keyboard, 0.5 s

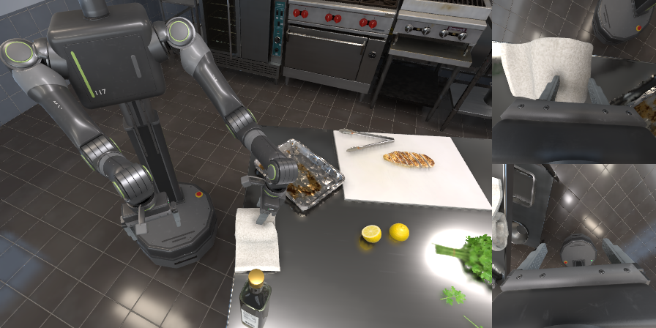R -260 688 394, 0 100 0, -94 0 -35, 110. L 37 762 491, -27 96 0, 6 2 100, 56. Camera 834, -1 73 68, 100 1 0

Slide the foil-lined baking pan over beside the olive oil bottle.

L> a2 r45 s10 k6 q2
